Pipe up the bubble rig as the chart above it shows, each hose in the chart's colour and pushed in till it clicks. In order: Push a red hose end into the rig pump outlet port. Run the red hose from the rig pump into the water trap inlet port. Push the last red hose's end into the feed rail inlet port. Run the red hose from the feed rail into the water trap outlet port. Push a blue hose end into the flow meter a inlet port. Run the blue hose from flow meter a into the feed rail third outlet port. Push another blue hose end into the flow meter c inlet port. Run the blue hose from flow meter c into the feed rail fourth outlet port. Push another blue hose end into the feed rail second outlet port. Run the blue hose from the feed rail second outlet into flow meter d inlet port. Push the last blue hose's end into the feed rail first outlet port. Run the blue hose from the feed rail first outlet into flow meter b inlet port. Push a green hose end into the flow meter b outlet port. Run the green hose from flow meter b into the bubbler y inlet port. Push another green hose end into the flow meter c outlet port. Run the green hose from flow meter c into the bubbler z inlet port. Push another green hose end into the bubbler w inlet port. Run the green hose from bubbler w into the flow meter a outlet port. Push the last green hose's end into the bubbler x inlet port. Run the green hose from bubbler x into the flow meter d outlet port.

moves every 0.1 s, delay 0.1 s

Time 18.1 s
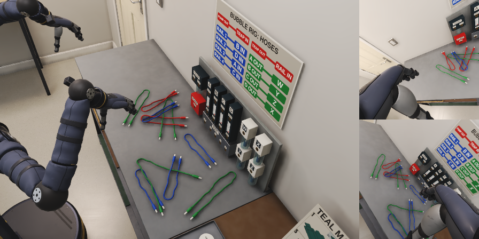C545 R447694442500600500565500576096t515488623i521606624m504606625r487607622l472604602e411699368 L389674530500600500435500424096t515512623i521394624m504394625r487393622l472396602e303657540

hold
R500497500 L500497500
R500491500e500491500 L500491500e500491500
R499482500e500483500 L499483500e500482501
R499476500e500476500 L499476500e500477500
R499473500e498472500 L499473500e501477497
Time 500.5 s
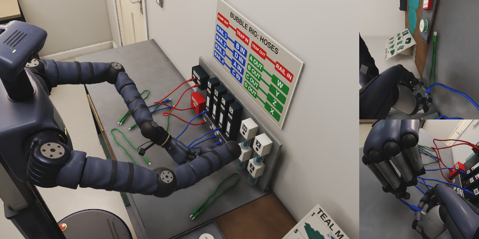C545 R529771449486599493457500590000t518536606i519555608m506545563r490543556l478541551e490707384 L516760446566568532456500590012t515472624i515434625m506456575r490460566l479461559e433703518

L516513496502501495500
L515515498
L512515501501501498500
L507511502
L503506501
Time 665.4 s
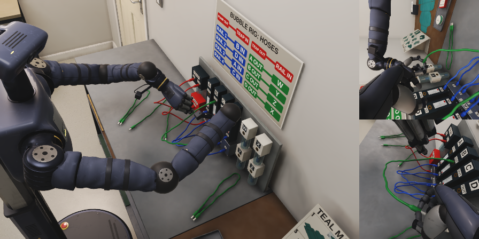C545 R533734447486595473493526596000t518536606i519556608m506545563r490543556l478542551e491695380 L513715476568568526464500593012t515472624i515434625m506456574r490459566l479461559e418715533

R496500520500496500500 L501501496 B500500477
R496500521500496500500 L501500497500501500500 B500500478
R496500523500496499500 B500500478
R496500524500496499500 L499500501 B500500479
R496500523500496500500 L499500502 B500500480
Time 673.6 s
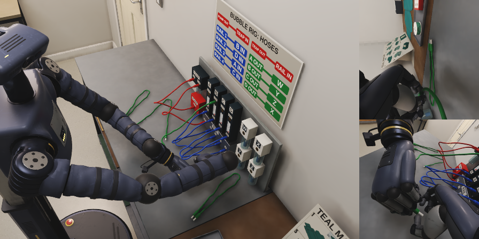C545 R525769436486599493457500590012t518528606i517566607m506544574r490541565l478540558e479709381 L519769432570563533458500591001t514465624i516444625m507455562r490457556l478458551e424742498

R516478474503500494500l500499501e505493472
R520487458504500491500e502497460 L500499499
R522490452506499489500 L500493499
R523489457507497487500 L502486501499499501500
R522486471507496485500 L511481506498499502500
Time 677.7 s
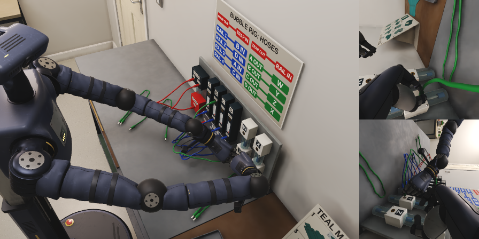C545 R565734419552567553428500570012t517528606i517566607m506544574r490540566l479539560e483696366 L558762451566568532457500590001t517465624i516444625m507455562r490457556l478458551e447718493

L504500503t501480493i503518493
L504500504t502477491i504521490
L505500505t502474489i505524488
L506500505t502472487i505527486
L505500505t502468485i506529484
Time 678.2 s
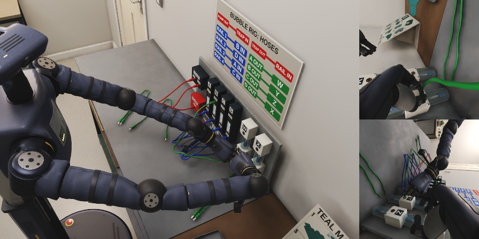C545 R565734419552567553428500570012t517528606i517566607m506544574r490540566l479539560e483696366 L559761452566568531457500590000t517465624i516444625m507455562r490457556l478458551e447717492

Lt502467484i506531483
hold
hold
hold
L501500502t501475489i504524488
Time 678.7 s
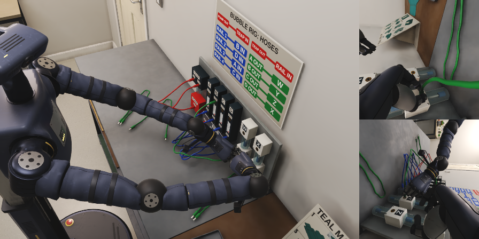C545 R565734419552567553428500570012t517528606i517566607m506544574r490540566l479539560e483696366 L559761452566568531457500590000t517464624i517444625m507455562r490457556l478458551e448717492

L500500500t500491497i501509497
L499500500t500501500i500499500
Lt500502500i499498500
Lt501503500i500497500
L499499499t501503500i500497500
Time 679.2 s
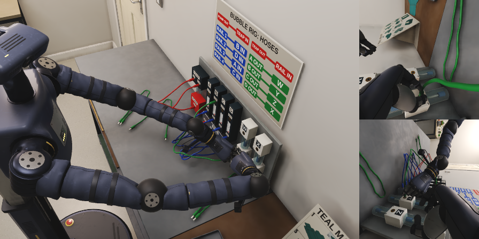C545 R565734419552567553428500570012t517528606i517566607m506544574r490540566l479539560e484696366 L559762452566568532457500590003t517467624i516442625m507455562r490457556l478458551e447717493

L497495498t499504500i499494500m500501505r500502504l500501504
L495492498t498503500m500501504r500501503l500501503
L494490498m500501507r500502506l501502506
L494491498r500501504l501500503
L496494499t499500500m500499504r500500504l500500503
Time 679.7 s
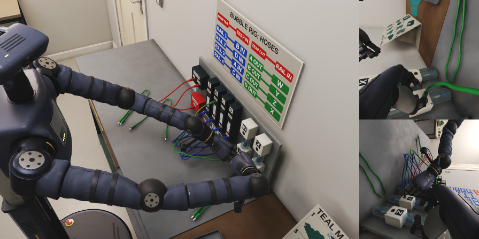C545 R565734419552567553428500570012t517528606i517566607m506544574r490540566l479539560e483696366 L557758451566568532457500590010t516471624i515435625m507457569r490459561l478460556e447718494

Lm499499503r500500502l500500502
Lr500500502
Lm500500502r500500502
Lr500500502l501500501
Lm500500501
L500503501t500498499i500503499m500501501
L500508503t501490497i502511497m500501499r500500498l500500499
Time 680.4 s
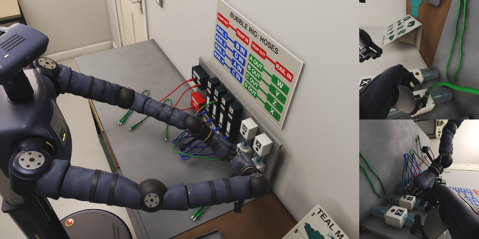C545 R565734419552567553428500570012t517528606i517566607m506544574r490540566l479539560e483696366 L556757451566568532457500590011t515471624i515435625m506456573r490459566l479460559e446718495

L500510503t500497499i500504499m500500501r500501500l500501500
L500509503t501489497i502511497m500500498r500500498l500500499
L500506501t502481493i503517492m500500497r500500497l500500497
Li503517493l501500497
Lt499512504i498490503m500500502r500500502l500500502
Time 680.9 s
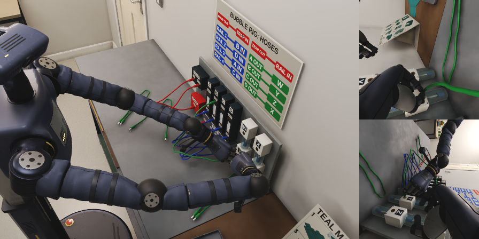C545 R565734419552567553428500570012t517528606i517566607m506544574r490540566l479539560e483696366 L557761452566568532457500590000t516460621i517446623m506457572r490459564l479461558e446719495

Lt499515505i497487504m500500502r500500502l500500502
Lt499516504i497486503m500500502r500500502l500500502
Lt500505501i499496501m500500502r500500501l500500501
Lt500490500i501507500
L500499501t500490499
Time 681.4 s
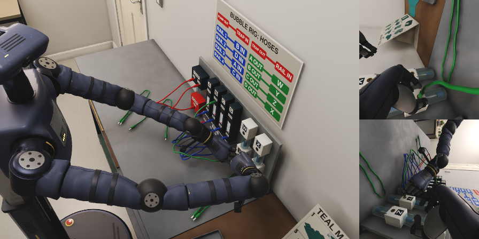C545 R565734419552567553428500570012t517528606i517566607m506544574r490540566l479539560e483696366 L557762452566568532457500590013t515473625i515433626m506457574r490460565l479461559e446719495

L500500501t500491499i501509499
Lt500493499i500505499
Lt500496500i500502499
Lt500499499i501505498
Lt501495498i502510497m500500498r500500499l500500499
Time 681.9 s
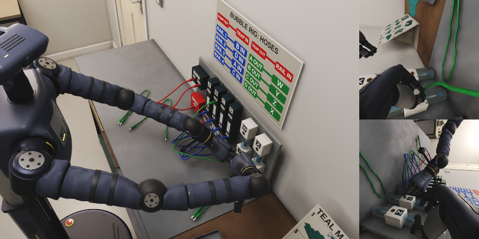C545 R565734419552567553428500570012t517528606i517566607m506544574r490540566l479539560e483696366 L557762452566568532457500590000t515462625i516440626m506457575r490460566l479461559e446719495

L500500501t501491496i502514496m500500497r500500497l501500497
Lt500494498i501510498m500500497
Li501509497m500500497r500500497l501500497
L500500502t501494498m500500497
L502500503t501493498i502509497r499499499l500499499
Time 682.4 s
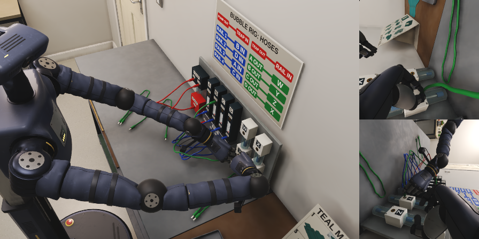C545 R565734419552567553428500570012t517528606i517566607m506544574r490540566l479539560e483696366 L557762452566568532457500590000t515462624i516443626m507456570r491460562l479461556e446719495

L503500504l500499500
L503500505m500500501r500500501l500500501
L504500506
L504501506
L504501507
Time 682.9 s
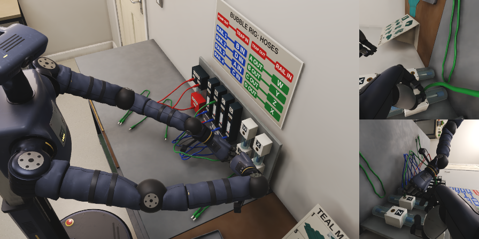C545 R565734419552567553428500570012t517528606i517566607m506544574r490540566l479539560e483696366 L557761452566568531457500590000t517462624i517442626m507456570r490460562l479460556e446718495

Lt499493498i501511497
Lt499491497i501512496
L504501506t499490497i501514496
Lt500489496i502515495m500500499
hold
L505501507t500487495i503517493r500499499l500500499
Lt499486495i502518493
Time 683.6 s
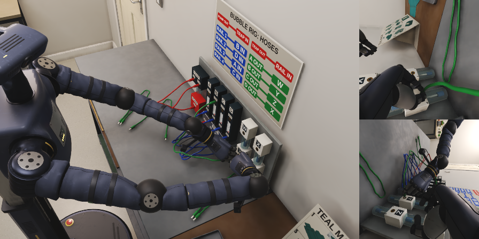C545 R565734419552567553428500570012t517528606i517566607m506544574r490540566l479539560e483696366 L557761452566568531457500590000t517461624i517442626m507456569r490459562l479460556e446718495

Lt499484494i502519492m500500499
hold
L505502508t500482493i504521492r500500499
Lt500481493i504522491m500500499l500499499
hold
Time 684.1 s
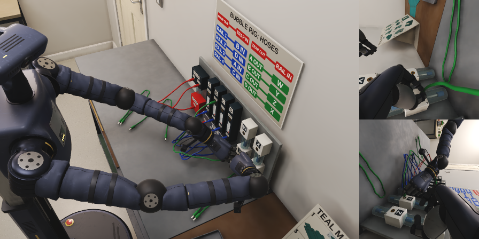C545 R565734419552567553428500570012t517528606i517566607m506544574r490540566l479539560e483696366 L557761452566568531457500590000t518461624i519442626m507456568r490459561l478460555e446718495

Lt499484494i501521492
hold
L504503507t498485494i497519492
hold
hold
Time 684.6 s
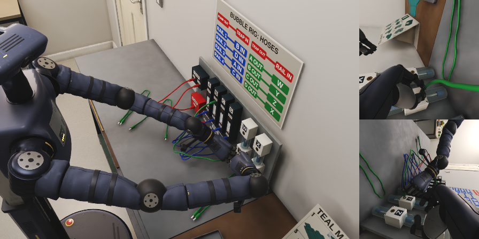C545 R565734419552567553428500570012t517528606i517566607m506544574r490540566l479539560e483696366 L557762453566569531457500590000t515459623i521442627m507456568r490459561l478459554e446718495

Lt504484494i503522491
Lt504482493i504522491
Lt504481492i504523490
Lt504480492i504524490r499500499
Lt503479491i502525488m500500499
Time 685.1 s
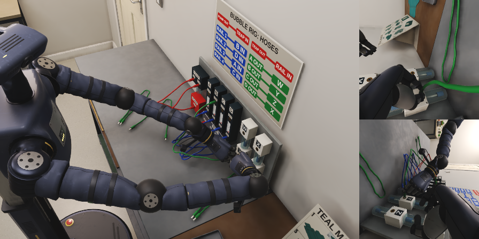C545 R565734419552567553428500570012t517528606i517566607m506544574r490540566l479539560e483696366 L557761452566568531457500590000t514460623i519443626m507456568r490459560l478459554e446718495

L507500508t503478491i502526488
L509499508t504477490i503527487l501500499
L510500509t504476489i503528486r500499499
L512500511t504475489i503529486m500500499
L513500513t504474488i504530485
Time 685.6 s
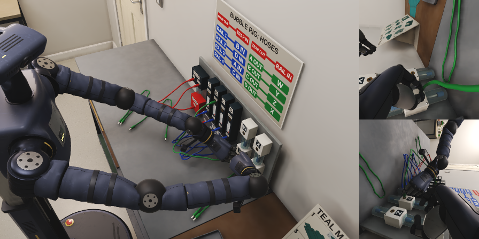C545 R564733419552567553428500570012t517528606i517566607m506544574r490540566l479539560e483696366 L557761452566569531457500590000t514460623i518443626m507456567r490458559l479459554e447718494

L514500515t504473487i504531484r500500499
L514500516t504472486i504532483m500499499l500500499
L515500516t505471486
Lt505470485i505534481r500499499
L511500515
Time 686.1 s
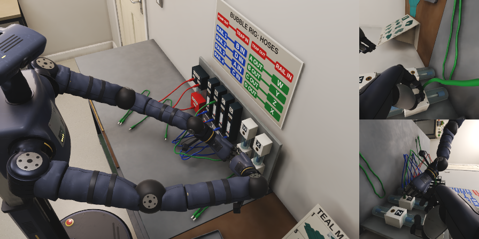C545 R564733418552567553428500570012t517528606i517566607m506544574r490540566l479539560e483696366 L559761453565569530458500591000t515459623i518443626m507455565r490458558l478459553e448716493

Lt505469484i505536480m500500499
Lt505468483i505537479r500500499l500499499
Lt505467482i506537478
Lt505466481i506538477m500500499
Lt505465481i506539476
L509500512t505469483i505536479m499500500
L503500507t503485493i502520490m500501504r500502502l501502502
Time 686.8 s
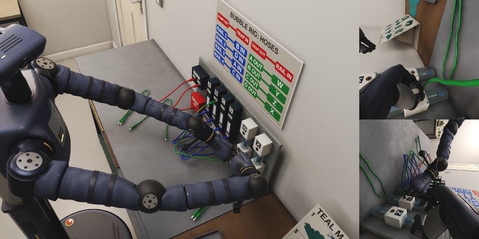C545 R564733418552567554428500570012t517528606i517566607m506544574r490540566l479539560e483696366 L559761453566569530458500591000t515459623i518443626m507455564r490458557l478458552e448716493

L500500503t501505500i499500498m500500506r500502507l501502506
L499500502t501513501i499492499m500500506r500501505l500501504
L498499501t501515502i498492500m500500506r500500503l500500502
R499499499 L499498499t500510501i497493500m500501504r500500502l500500502
L498495497t500503501m500501503r500500502
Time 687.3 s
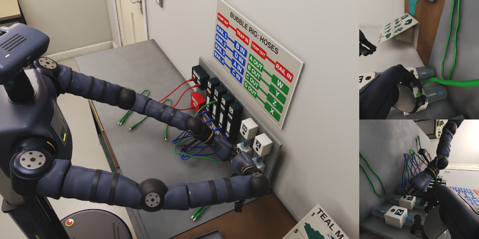C545 R565734419551567553428500570012t517528606i517566607m506544574r490540566l479539560e484696366 L558762453566568532457500590009t515469624i516435625m506456571r490460563l478460556e446718494

R500500499 L494490496i499500500r500500502
L488484494t500499500i500502500r500500502l501500501
L482478492l501500501
L475474489
L468475486
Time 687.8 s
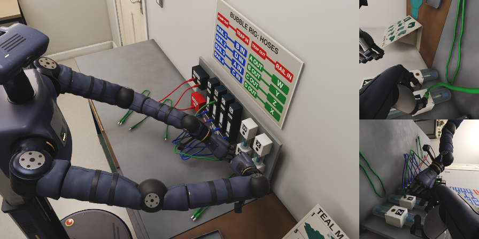C545 R565734419552567553428500570012t517528606i517566607m506544574r490540566l479539560e483696366 L553755450566568532457500590012t515472624i515434625m506457574r490460566l479461559e445720498

R500500501 L465478484
R500500501 L464480483e492507510
L465485484
L469491486
L476497489
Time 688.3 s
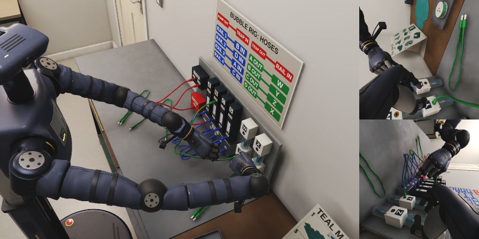C545 R565734419552567553428500570012t517528606i517566607m506544574r490540566l479539560e483696366 L535743442566568532457500590011t515472624i515434625m506457574r490460566l479461559e440724504

L484499492
L491500495
hold
hold
hold
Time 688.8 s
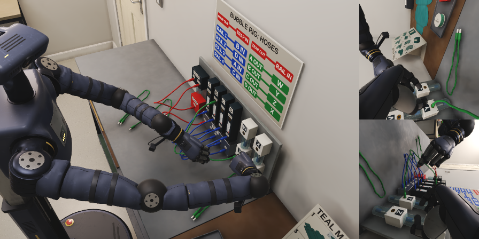C545 R565734419552567553428500570012t517528606i517566607m506544574r490540566l479539560e483696366 L528743438566568532457500590011t515472624i515434625m506457574r490460566l479461559e437727504

R492500496
R483500492
R474500487e482530456
R467499484
R466500485
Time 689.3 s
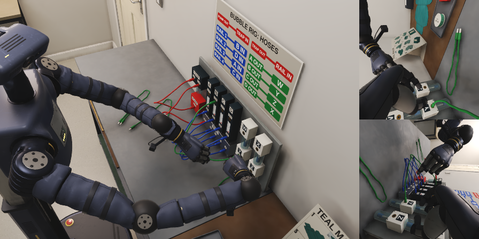C545 R555734414552567553429500570012t517528606i517566607m506544574r490540566l479539560e477708349 L528743438566568532457500590011t515472624i515434625m506457574r490460566l479461559e438727504

R470499488
R478499492
R485500495
R493500497 L500500500
hold
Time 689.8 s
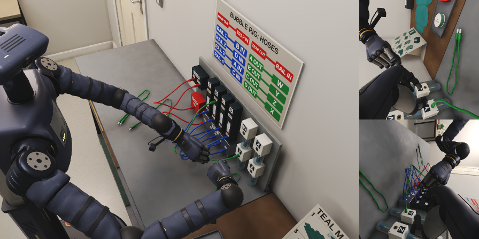C545 R545734409552567553428500570012t517528606i517566607m506544574r490540566l479539560e470714338 L528743438566568532457500590011t515472624i515434625m506457574r490460566l479461559e438727504

hold
hold
B500500501
B500500511
B500500528
R500499502 L500500502 B500500543
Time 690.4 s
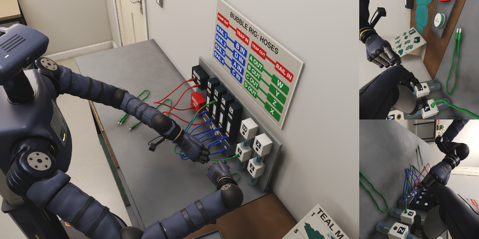C545 R545734410551567554428500569012t517528606i517566607m506544574r490540566l479539560e470714339 L527743439566568533456500590011t515472624i515434625m506457574r490460566l479461559e437727505

R500499504 B500500547
B500500537
B500500518
R500500495 L499499496
hold
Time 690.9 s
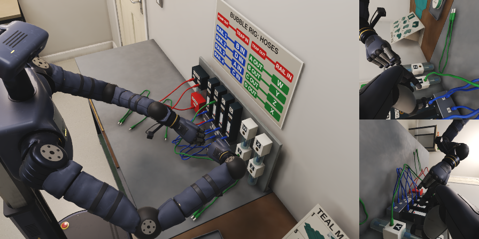C545 R545734435544567560419500559012t517528606i517566607m506544574r490540566l479539560e480714352 L523743461561568541444500583011t515472624i515434625m506457574r490460566l479461559e425727513

R500500498
hold
hold
L500500501
hold
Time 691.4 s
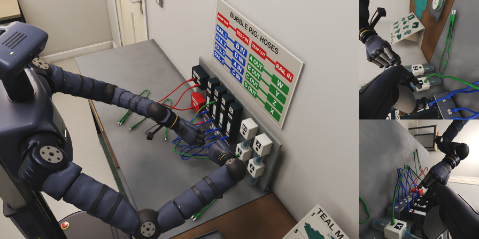C545 R545734433544567560419500559012t517528606i517566607m506544574r490540566l479539560e480714352 L524743459561568541445500583011t515472624i515434625m506457574r490460566l479461559e425727512

hold
hold
R500501501499503500500 L498493504
R499503501499507501500t500503499i500497499m500500499l500500499 L496486508
R499505501498511502500t500501500i500500501m499500500l501500500 L494478512
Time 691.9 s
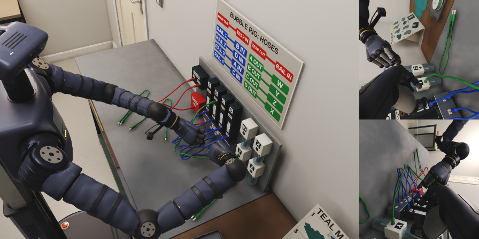C545 R545734433545567559420500561012t517528606i517566607m506544574r490540566l479539560e480714352 L523742460561568541445500583011t515472624i515434625m506457574r490460566l479461559e426727513

R500506500497513503500t500504499i500496499m500500499r500500499l500500499 L492472516
R500507501497516503500t500500501i500500501m500500501r500500501l500500501 L492466518
R500508501497518503500r500500501 L491465520
R500508502497518503500i500501500m500500501 L492468518
R501508501498518504500t500499500 L493475514
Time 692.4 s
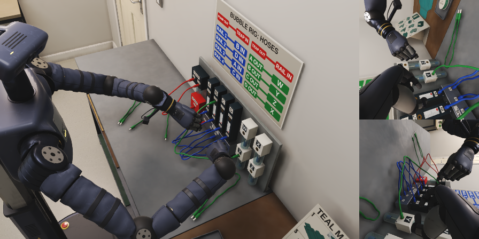C545 R545738433555572542439500579009t518530607i518564608m506543574r490540566l478539560e477716347 L520726468561568541445500583011t515472624i515434625m506457574r490460566l479461559e425721521

R501508501498518504500 L495482509
R501508501498518504500 L497489506
R501508501498518505500 L499494503
R501508501499518505500
R501508502499518504500 L500500500
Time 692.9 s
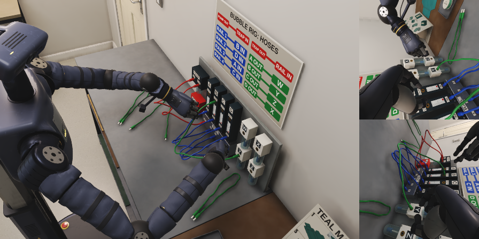C545 R546743432559578520468500595010t517529607i518564607m506543574r490540567l478539560e475718345 L517718473561568541445500583011t515472624i515434625m506457574r490460566l479461559e425717525

R502509502499518505500
R502508501500518505500
R502508501500519505500
R502508501500519505500
R502509501500518505500
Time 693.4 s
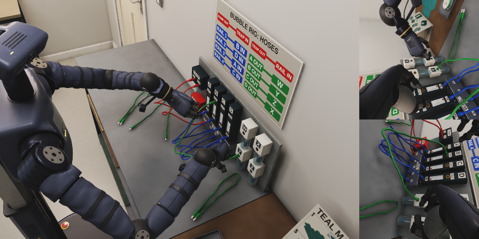C545 R547747432555584499502500600010t517529607i518564607m506543574r490540567l478539560e474720348 L517718473561568541445500583011t515472624i515434625m506457574r490460566l479461559e425717525

R502509500501518504500
R502508500501518504500
R503508500501518504500
R503508500502518504500
R503508500502518504500
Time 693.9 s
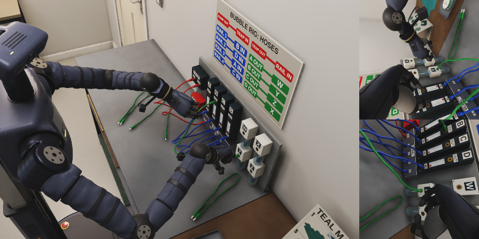C545 R548752432544588484535500594010t517529607i518564607m506543574r490540567l478539560e474724354 L517718473561568541445500583011t515472624i515434625m506457574r490460566l479461559e425717525

R503508500502518504500
R503509500502518504500
R503509499503518504500
R502508499503518504500
R502508499503518503500
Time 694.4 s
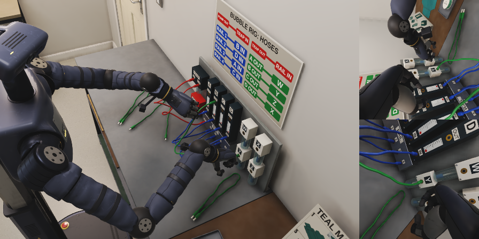C545 R549757431530592475564500577010t517529607i518564607m506543574r490540567l478539560e473728362 L517718473561568541445500583011t515472624i515434625m506457574r490460566l479461559e425717525

R503508499503518503500
R503509499504518503500
R503508499504518502500
R503508498504518502500
R503508498504518502500
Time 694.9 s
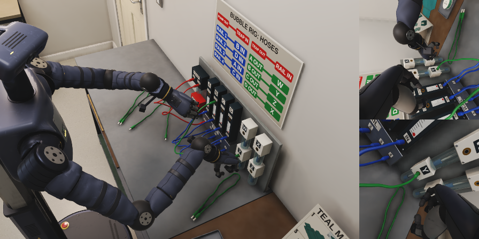C545 R550762431516595474586500551010t517529607i518564607m506543574r490540567l478539560e472731369 L517718473561568541445500583011t515472624i515434625m506457574r490460566l479461559e425717525

R502509499504518502500
R502509498504518501500
R502508498504518501500
R502508498504518500500
R503508498505518500500e500500510
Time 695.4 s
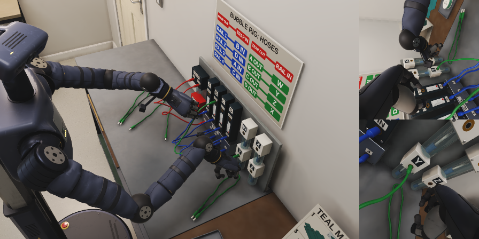C545 R551767430504598479598500520010t517529607i518564607m506543574r490540567l478539560e471732377 L517718473561568541445500583011t515472624i515434625m506457574r490460566l479461559e425717525

R502509498505518500500
R502508498505518500500
R501509498504518499500
R501509498504518499500
R502509498504518499500
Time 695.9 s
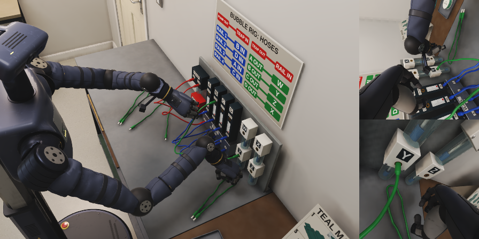C545 R552771429498599487599500486010t517529607i518564607m506543574r490540567l478539560e470733383 L517718473561568541445500583011t515472624i515434625m506457574r490460566l479461559e425717525

R502508498505518498500
R501509497505518498500
R500509497504518498500
R501507498503515498500
R501506499502512498500
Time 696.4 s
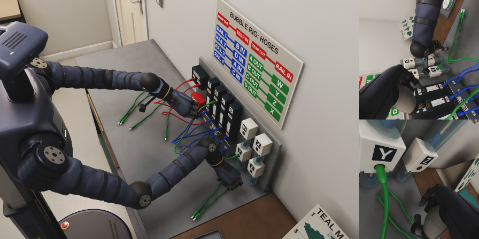C545 R553776428498600497589500454010t517529607i518564607m506543574r490540567l478539560e469733389 L517718473561568541445500583011t515472624i515434625m506457574r490460566l479461559e425717525

R500504499502509499500
R500502500501506499500
hold
hold
hold
